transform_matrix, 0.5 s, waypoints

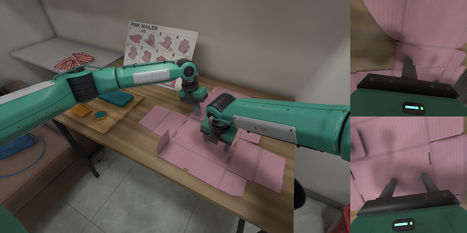R 627 -103 16, 21 0 -98, -2 -100 0, 73. L 737 27 22, 1 -35 -94, 2 -94 35, 0. Base. Camera 228 -169 523, 61 38 -70, 53 -85 0
right matrix: 0.978 -0.023 0.209 0.627 -0.023 -1.000 -0.005 -0.103 0.209 0.000 -0.978 0.016; gripper: 0.073
left matrix: 1.000 0.017 0.014 0.737 0.021 -0.938 -0.346 0.027 0.007 0.346 -0.938 0.022; gripper: 0.000
base: 0.000 0.000 0.000

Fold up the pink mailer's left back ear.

right matrix: 0.979 -0.021 0.203 0.606 -0.021 -1.000 -0.005 -0.148 0.203 0.001 -0.979 0.049; gripper: 0.038
left matrix: 1.000 0.000 0.001 0.690 0.000 -0.971 -0.241 0.055 0.001 0.241 -0.971 0.053; gripper: 0.030
